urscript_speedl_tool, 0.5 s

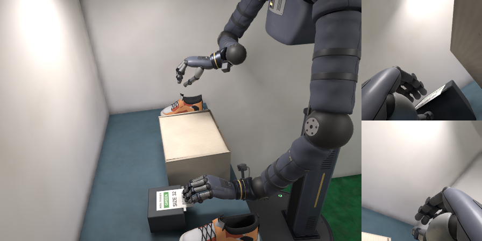R -24 407 940, -56 82 11, -80 -57 16, 10, tips 15 34 124, 21 59 125, 4 60 125, -13 60 122, -27 62 109. L -21 640 577, -85 53 -7, 53 85 5, 30, tips 15 -25 124, 21 -70 125, 4 -70 125, -12 -69 122, -27 -72 109. Base. Camera 718, -4 53 85, 100 8 0

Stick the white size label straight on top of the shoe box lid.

speedl(in_tool([0.000, 0.000, 0.000, 0.00, 0.00, 0.00]), a=5) # right
rq_move(228) # right
set_thumb([0.000, 0.000, 0.000]) # right
set_index([0.000, 0.000, 0.000]) # right
set_middle([0.000, 0.000, 0.000]) # right
set_ring([0.000, 0.000, 0.000]) # right
set_little([0.000, 0.000, 0.000]) # right
speedl(in_tool([0.001, -0.001, 0.003, 0.00, 0.00, 0.00]), a=5) # left
rq_move(201) # left
set_thumb([0.000, -0.010, 0.000]) # left
set_index([0.000, 0.008, 0.000]) # left
set_middle([0.000, 0.010, 0.000]) # left
set_ring([0.000, 0.010, 0.000]) # left
set_little([0.000, 0.011, 0.000]) # left
set_base([0.000, 0.000, 0.000])
